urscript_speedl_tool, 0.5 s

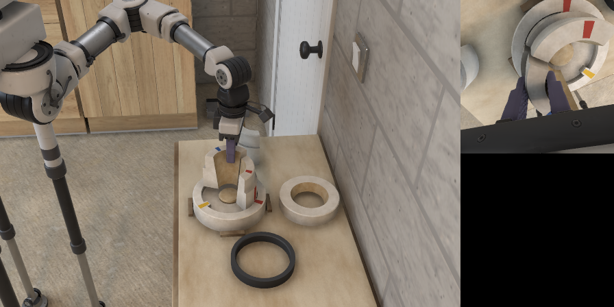R 1 825 1035, -2 100 -6, -16 -6 -99, 25. Base. Camera 971, 0 62 78, 100 0 0

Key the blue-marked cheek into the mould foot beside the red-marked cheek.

speedl(in_tool([0.002, 0.002, 0.022, 0.00, 0.00, 0.00]), a=5)
rq_move(254)
set_base([0.000, 0.000, 0.000])
